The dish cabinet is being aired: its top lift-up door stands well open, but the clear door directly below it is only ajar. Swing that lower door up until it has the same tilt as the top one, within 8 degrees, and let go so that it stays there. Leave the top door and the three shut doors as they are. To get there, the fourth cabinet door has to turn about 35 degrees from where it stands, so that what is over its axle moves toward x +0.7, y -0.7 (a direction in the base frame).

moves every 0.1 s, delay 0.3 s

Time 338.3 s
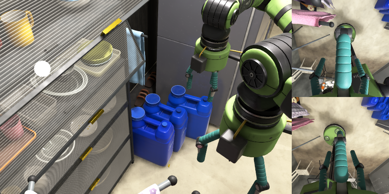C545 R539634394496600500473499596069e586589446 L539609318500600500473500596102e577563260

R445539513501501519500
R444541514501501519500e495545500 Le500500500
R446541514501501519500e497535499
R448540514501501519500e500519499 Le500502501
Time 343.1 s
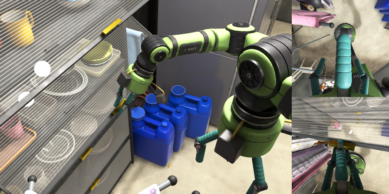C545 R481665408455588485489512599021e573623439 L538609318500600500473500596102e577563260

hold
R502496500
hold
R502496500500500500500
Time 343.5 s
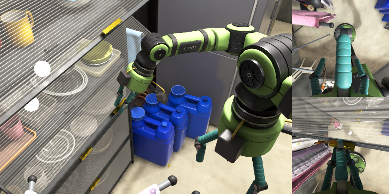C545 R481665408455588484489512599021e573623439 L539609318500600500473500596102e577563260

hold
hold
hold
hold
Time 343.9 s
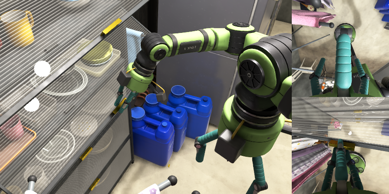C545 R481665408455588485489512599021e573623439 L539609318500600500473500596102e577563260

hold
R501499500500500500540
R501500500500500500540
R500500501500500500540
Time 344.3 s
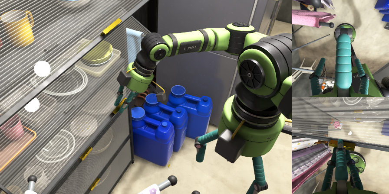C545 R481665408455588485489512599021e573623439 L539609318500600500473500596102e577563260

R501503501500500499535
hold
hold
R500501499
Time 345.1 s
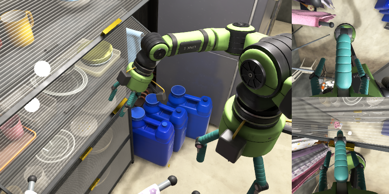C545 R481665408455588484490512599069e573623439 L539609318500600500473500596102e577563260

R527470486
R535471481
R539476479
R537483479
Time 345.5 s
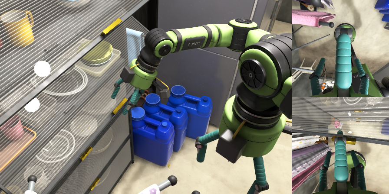C545 R486658405455588485490512599069e575618441 L539609318500600500473500596102e577563260

R529490483
R521495488
R511498493
hold
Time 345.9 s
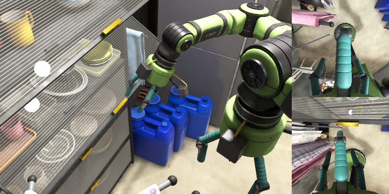C545 R498651399454588485490512599069e582608446 L539609318500600500473500596102e577563260

hold
hold
hold
hold
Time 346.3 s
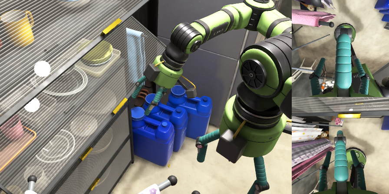C545 R500650397455588485490512599069e583605446 L539609318500600500473500596102e577563260

R500500500
hold
hold
hold
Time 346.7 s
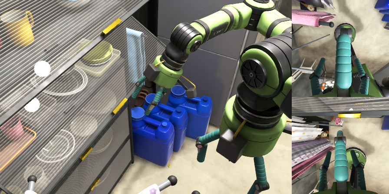C545 R500650397455588484489512599069e583605446 L539609318500600500473500596102e577563260

hold
hold
hold
hold
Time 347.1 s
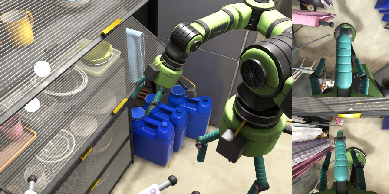C545 R500650397455588484489512599069e583605446 L539609318500600500473500596102e577563260

hold
hold
hold
hold
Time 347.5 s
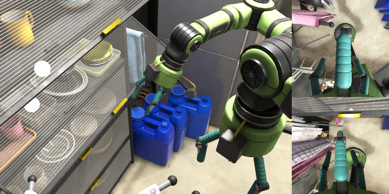C545 R500650397455588484489512599069e583605446 L539609318500600500473500596102e577563260

done
